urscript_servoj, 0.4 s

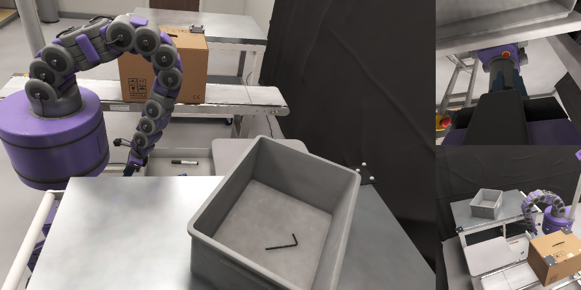R joints 16 22 -7 33 32 3 -35, 243 -76 131, -42 3 -91, -6 -100 0, 21. Torso joints 21. Base. Camera 373 -955 1000, 20 75 -63, 98 -18 10
servoj([0.2838, 0.3818, -0.1208, 0.5704, 0.5672, 0.0560, -0.6024])
rq_move(199)
set_torso([0.021])
set_base([0.000, 0.000, 0.0000])

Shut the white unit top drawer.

servoj([0.3312, 0.4533, -0.1526, 0.5214, 0.5745, 0.0459, -0.5612])
set_base([0.000, 0.000, 0.0001])
